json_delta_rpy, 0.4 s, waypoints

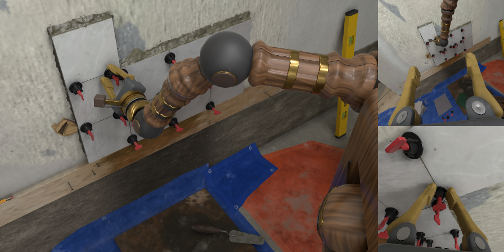R 672 -407 730, 70 -71 0, -45 -45 77, 23. L 379 101 794, 40 -92 -7, -92 -39 -7, 100. Camera 303 345 1373, 15 -68 -72, -98 -20 0

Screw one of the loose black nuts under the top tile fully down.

{"right": {"position": {"x": -3.9, "y": -0.6, "z": 2.9}, "rotation": {"roll": 17.3, "pitch": -17.1, "yaw": -2.8}, "grip": 0.10}, "left": {"position": {"x": -0.3, "y": 0.1, "z": 0.1}, "rotation": {"roll": 0.0, "pitch": -0.1, "yaw": 0.0}}}
